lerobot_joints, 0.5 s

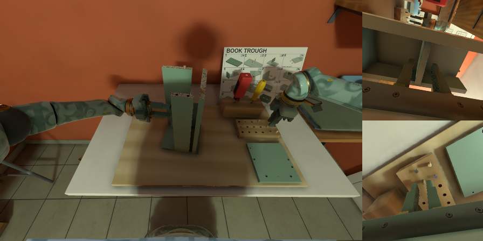R joints 88 56 -96 79 -119 89 -77, 532 -397 89, 1 1 -100, -96 27 -1, 17. L joints 82 34 -107 70 -9 75 125, 511 52 179, -15 -99 1, -1 1 100, 35. Torso joints 324. Base. Head 0 50. Camera 149 0 556, 64 0 -77, 0 -100 0
{"right_j1.pos": 88.3, "right_j2.pos": 56.2, "right_j3.pos": -95.6, "right_j4.pos": 79.4, "right_j5.pos": -118.8, "right_j6.pos": 89.3, "right_j7.pos": -77.0, "right_grip.pos": 15, "left_j1.pos": 81.5, "left_j2.pos": 33.9, "left_j3.pos": -107.3, "left_j4.pos": 69.7, "left_j5.pos": -9.2, "left_j6.pos": 75.5, "left_j7.pos": 125.5, "left_grip.pos": 32, "t1.pos": 324.1, "forward.pos": 0.0, "left.pos": 0.0, "turn_left.pos": 0.0, "pan.pos": 0.1, "tilt.pos": 50.0}

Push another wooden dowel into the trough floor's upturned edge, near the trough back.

{"right_j1.pos": 85.7, "right_j2.pos": 54.8, "right_j3.pos": -95.7, "right_j4.pos": 77.1, "right_j5.pos": -118.6, "right_j6.pos": 86.9, "right_j7.pos": -77.0, "right_grip.pos": 15, "left_j1.pos": 81.5, "left_j2.pos": 33.9, "left_j3.pos": -107.3, "left_j4.pos": 69.6, "left_j5.pos": -9.2, "left_j6.pos": 75.5, "left_j7.pos": 125.5, "left_grip.pos": 32, "t1.pos": 324.1, "forward.pos": 0.1, "left.pos": 0.0, "turn_left.pos": 0.0, "pan.pos": 0.1, "tilt.pos": 50.0}
